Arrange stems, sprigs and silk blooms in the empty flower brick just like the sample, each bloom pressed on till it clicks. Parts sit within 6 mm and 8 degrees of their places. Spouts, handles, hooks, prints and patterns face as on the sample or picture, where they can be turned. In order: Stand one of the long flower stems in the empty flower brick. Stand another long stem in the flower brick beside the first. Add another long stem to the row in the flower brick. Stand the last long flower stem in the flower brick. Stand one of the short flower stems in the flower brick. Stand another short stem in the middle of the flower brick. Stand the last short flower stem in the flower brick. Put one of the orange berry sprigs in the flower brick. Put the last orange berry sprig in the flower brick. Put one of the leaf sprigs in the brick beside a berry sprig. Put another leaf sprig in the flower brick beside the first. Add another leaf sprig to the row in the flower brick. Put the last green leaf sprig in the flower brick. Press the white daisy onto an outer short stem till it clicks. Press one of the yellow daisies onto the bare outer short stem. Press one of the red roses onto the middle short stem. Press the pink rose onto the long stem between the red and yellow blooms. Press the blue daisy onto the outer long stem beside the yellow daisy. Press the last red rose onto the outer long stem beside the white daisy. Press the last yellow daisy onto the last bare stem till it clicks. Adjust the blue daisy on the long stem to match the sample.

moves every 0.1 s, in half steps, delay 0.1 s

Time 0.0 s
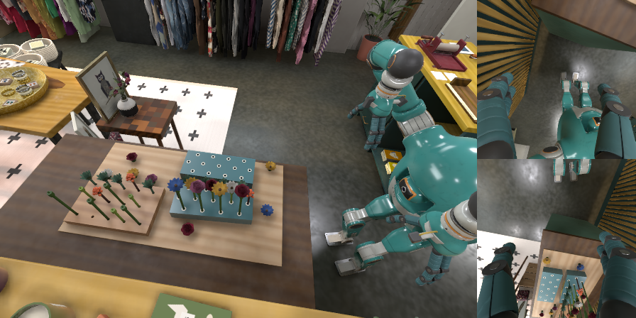C552 R609626384499600500513500401126t500425646i512574647m488574647e636596449 L612639291501600500487500599126t500575645i512426647m488426647e667604245

hold
R501492501e494500500 L500492500e490508495
R503474500e487496498 L503474500499500501500e478516493
R504458499500500503500e488484495 L503456500500500503500e472510493
R504450499e490474495 L503448500e473500500
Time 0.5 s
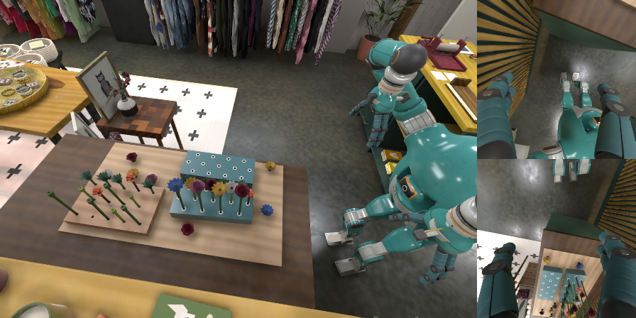C552 R610622384499600500513500401126t500425646i512574647m488574647e635595448 L613635291500600499487501599126t500575645i512426647m488426647e664605245

R503448500e495468494 L503448500e480486505
R499460501e497470494 L500460500e494472505
R494478500e497478497 L497478500499500499500e504468504
R493500498500500497500e489500497 L494500500500500497500
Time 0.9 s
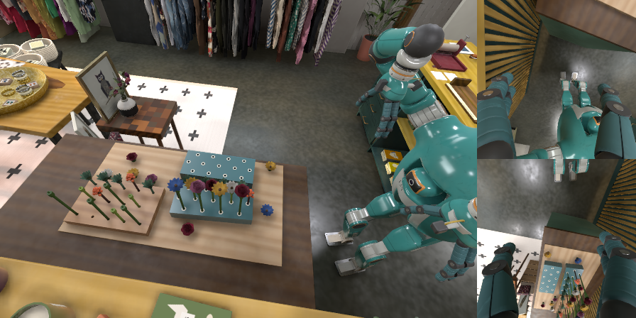C552 R610612384498600500513500401126t500425646i512574647m488574647e633589447 L613625291499600500487500599126t500575645i512426647m488426647e661602245

R494508500 L494508500500500497500
L496506498
hold
hold
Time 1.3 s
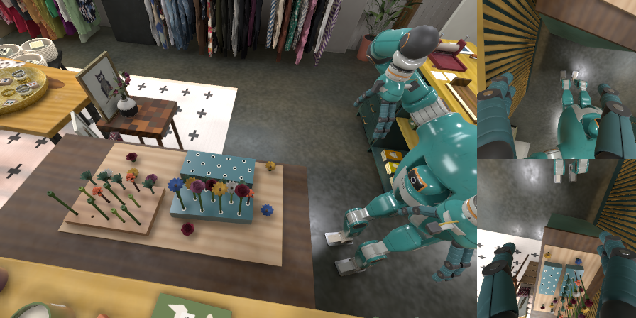C552 R609613384499600500513500401126t500425646i512574647m488574647e632589447 L612626291501600500487500599126t500575645i512426647m488426647e661601245

hold
hold
L500500500 B500498502
B501496503
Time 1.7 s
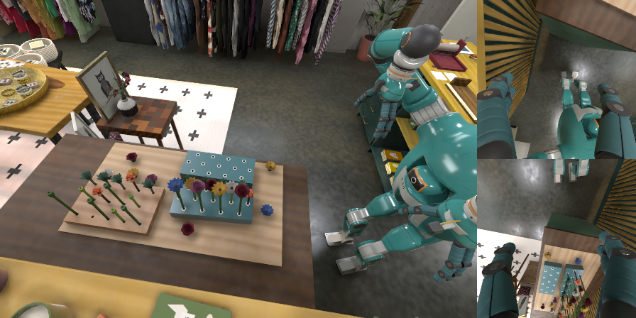C552 R609613384499600500513500401126t500425646i512574647m488574647e632589447 L612625291501600500487500599126t500575645i512426647m488426647e661600245

B501495504
B501493505
B502492506
B502491507
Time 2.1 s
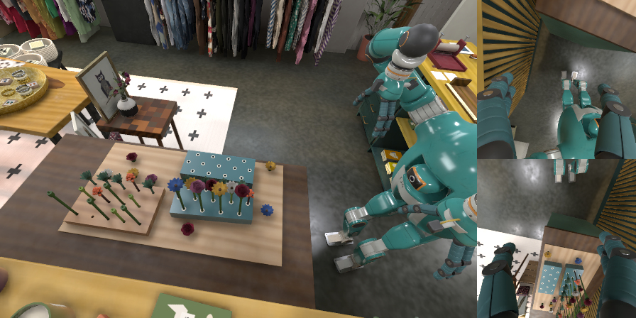C552 R608613385499600500514500401126t500425646i512574647m488574647e630589448 L612625292501600500486500599126t500575645i512426647m488426647e662600247

B502489508
B503488510
B503487511
B503485511
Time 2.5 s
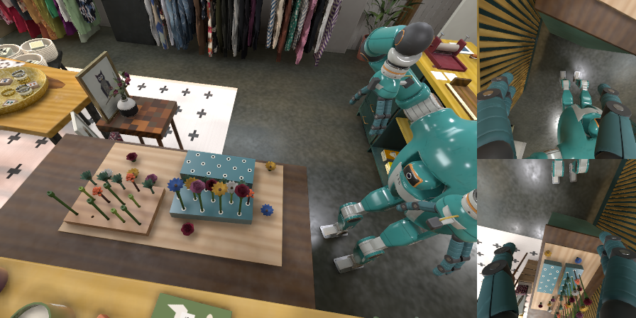C552 R606613387499600500517500401126t500425646i512574647m488574647e627589450 L613625294501600500483500599126t500575645i512426647m488426647e663600250

B503484512
B504482514
B504481515
B504480516
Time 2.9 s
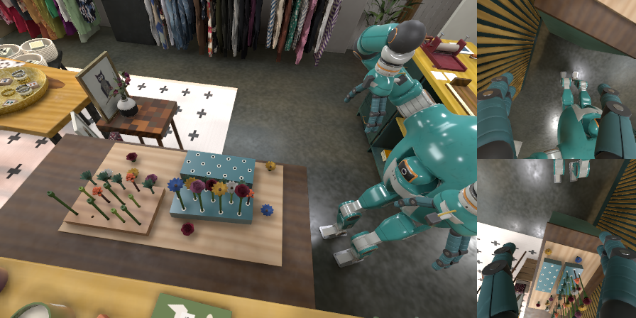C552 R603613390499600500521500402126t500425646i512574647m488574647e621589454 L613625297501600500479500598126t500575645i512426647m488426647e665600255

B504479517
B505478517
B505476518
B505475519
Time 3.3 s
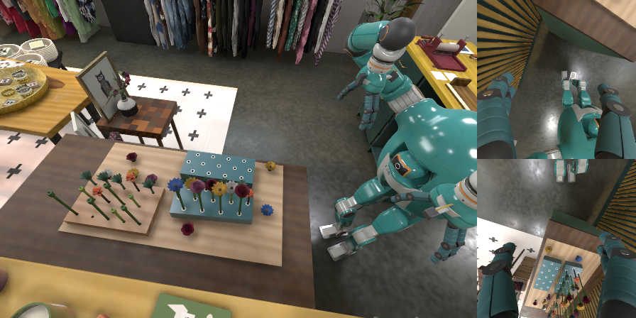C552 R599613392499600500526500403126t500425646i512574647m488574647e613589457 L613625300501600500475500597126t500575645i512426647m488426647e667600261

B506474521
B506473521
B506472522
B506471523
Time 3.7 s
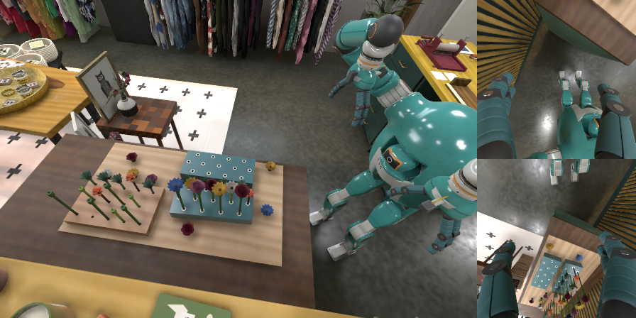C552 R592613396499600500532500405126t500425646i512574647m488574647e603589462 L613625306501600500468500595126t500575645i512426647m488426647e669600269

B507470524
B507469524
B507468525
B507467526
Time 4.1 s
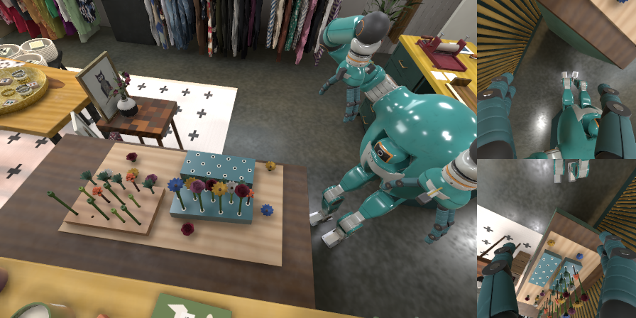C552 R585613400499600500539500408126t500425646i512574647m488574647e592589466 L613625311501600500461500592126t500575645i512426647m488426647e672600279

B508466526
B508465527
B508465528
B508464528
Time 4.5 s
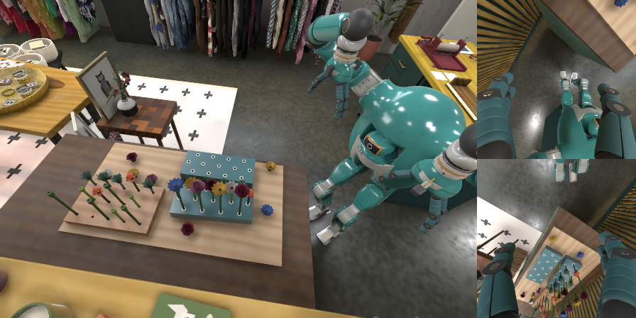C552 R577613404499600499547500412126t500425646i512574647m488574647e578589470 L612625317501600500453500589126t500575645i512426647m488426647e673600290

B508464528
B508463529
B508462530
B509462530
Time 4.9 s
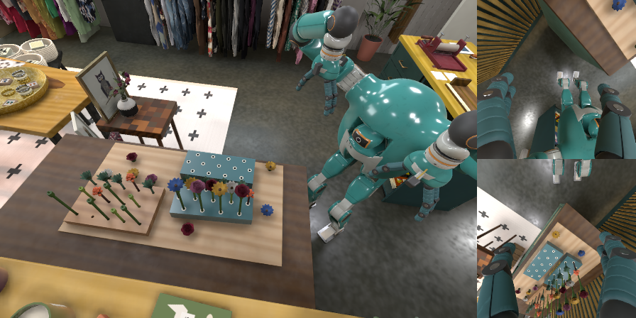C552 R568613406499600499554500416126t500425646i512574647m488574647e563589473 L610625324501600500446500584126t500575645i512426647m488426647e674600302

B509462530
B509461530
B509460531
B509460531
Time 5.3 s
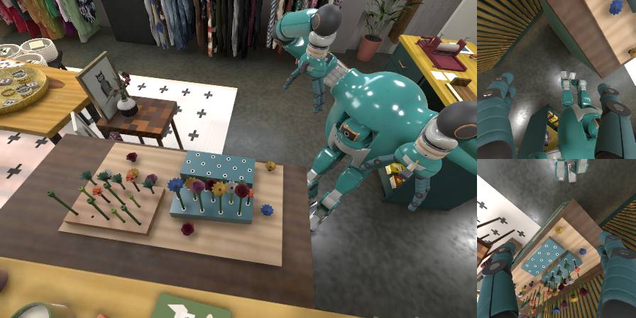C552 R559613408499600499561500421126t500425646i512574647m488574647e547589474 L608625329501600500439500579126t500575645i512426647m488426647e673600314

B509460531
B509460532
B509460532
B509460532
